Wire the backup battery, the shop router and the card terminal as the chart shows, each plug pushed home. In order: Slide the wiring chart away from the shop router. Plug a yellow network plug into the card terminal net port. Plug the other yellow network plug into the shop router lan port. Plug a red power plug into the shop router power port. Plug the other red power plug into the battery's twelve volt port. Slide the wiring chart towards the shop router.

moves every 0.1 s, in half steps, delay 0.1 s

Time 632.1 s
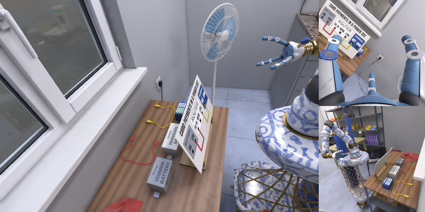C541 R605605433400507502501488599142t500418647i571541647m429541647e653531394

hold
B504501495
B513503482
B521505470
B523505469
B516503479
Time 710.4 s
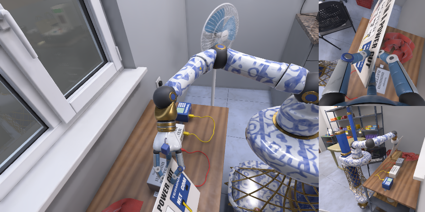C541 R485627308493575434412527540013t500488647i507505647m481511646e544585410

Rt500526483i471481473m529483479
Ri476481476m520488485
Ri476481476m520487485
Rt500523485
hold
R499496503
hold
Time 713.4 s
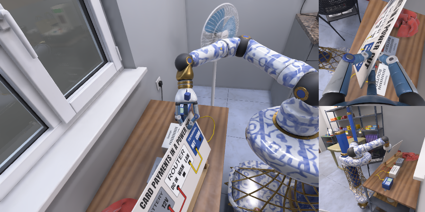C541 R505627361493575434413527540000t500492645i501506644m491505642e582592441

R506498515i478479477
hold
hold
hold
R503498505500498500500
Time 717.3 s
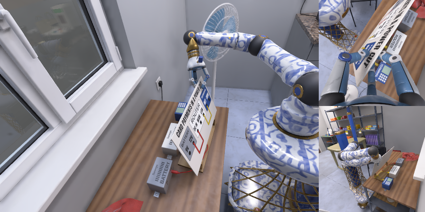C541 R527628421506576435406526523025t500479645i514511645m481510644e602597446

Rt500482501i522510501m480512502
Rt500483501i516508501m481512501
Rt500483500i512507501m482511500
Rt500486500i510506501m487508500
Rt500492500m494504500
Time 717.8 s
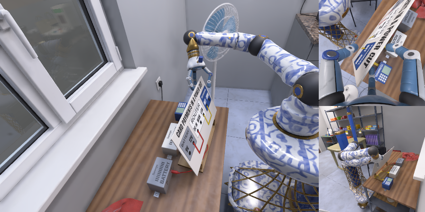C541 R527628421506576435406526523086t500451647i542524647m452527647e602597446

Rm499501500
Rm502499500
R501498502m503498500
R499496503m503498500
R499490507
R498484514
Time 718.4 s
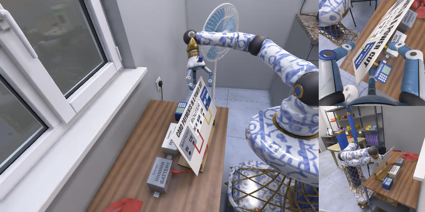C541 R527627422505576435406526523089t500448647i545526647m454527647e602597446

R499480516502502499500
R498482514504504500500
R499478516512510498500
R498466526521520498500
R499456532525528500500
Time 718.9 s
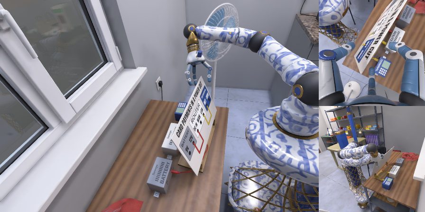C541 R526622427503579439408526530089t500448647i545526647m454526647e602593446

R500452534527536504500
R500450530528542510500
R500450527527546517500
R501450524526548520500
R501450524527550522500
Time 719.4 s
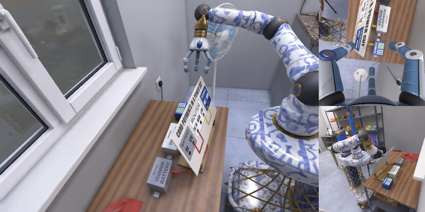C541 R525609436477591464425507565089t500448647i545526647m454526647e614579444

R500452522525548523500
R501454520525546521500
R500464518520538517500
R499476512513524511500
R499488507505512506500
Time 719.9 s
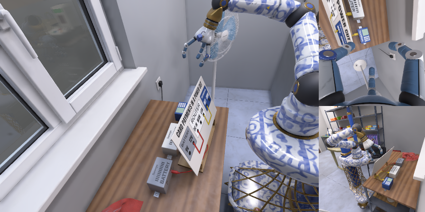C541 R525598442454589498457480588089t500448647i545526647m454526647e631567437

R500492504502508504500
R500496500504504503500
R500498500503502501500
hold
hold
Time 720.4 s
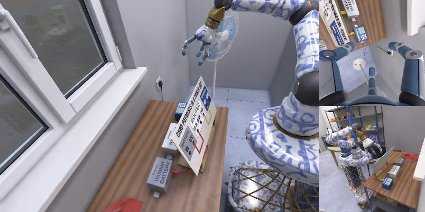C541 R525596443452588503462476590089t500448647i545526647m454526647e633565436

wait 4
R501500497
hold
R500500500
hold
hold
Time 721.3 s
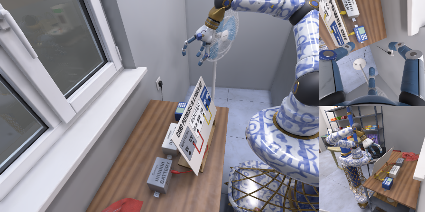C541 R525597442452588503462476590089t500448647i545526647m454526647e633565436

hold
hold
hold
hold
hold
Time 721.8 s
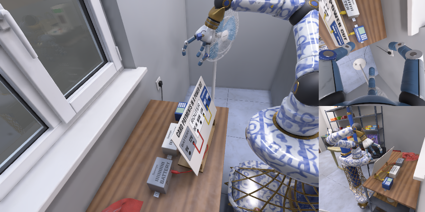C541 R525597442452588503462476590089t500448647i545526647m454526647e633565436

done
